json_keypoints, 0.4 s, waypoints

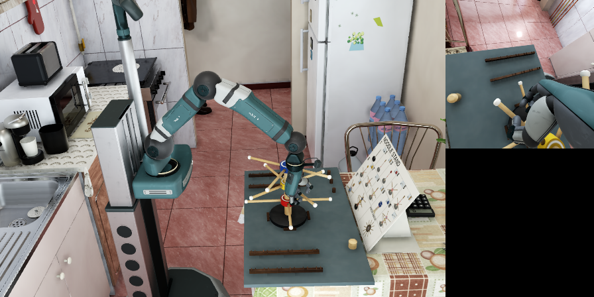R 610 -105 191, 50 34 -80, -66 -45 -60, 11, tips 17 28 106, 17 66 107, 7 44 74. Base. Camera 531 -1474 1192, -13 86 -50, 99 11 -8
{"arm": {"points": [550.2, -145.6, 286.7, 620.2, -97.7, 200.4, 599.5, -111.9, 181.5], "thumb": [17.4, 28.4, 106.3], "index": [17.4, 66.1, 107.5], "middle": [6.6, 43.7, 74.1]}, "base": [0.0, 0.0, 0.000]}

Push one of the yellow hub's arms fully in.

{"arm": {"points": [562.5, -139.7, 266.6, 631.5, -90.6, 180.2, 610.9, -105.2, 161.2], "thumb": [17.4, 27.9, 106.6], "index": [17.6, 66.4, 107.4], "middle": [6.6, 43.8, 74.2]}}
